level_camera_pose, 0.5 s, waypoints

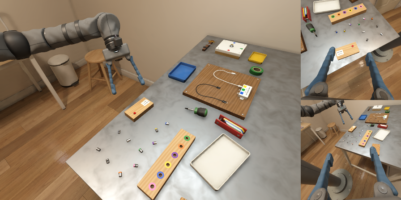R -138 262 -99, 5 48 88, 100 3 -7, 124. L -110 402 492, 27 78 -57, -94 10 -31, 104. Camera 1319, -4 70 71, 100 5 0
R466566225505548588600503493124 L472601373527578443406510469104

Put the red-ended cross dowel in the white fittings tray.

R466565225505548588600503493124 L483615368493591458401501517104
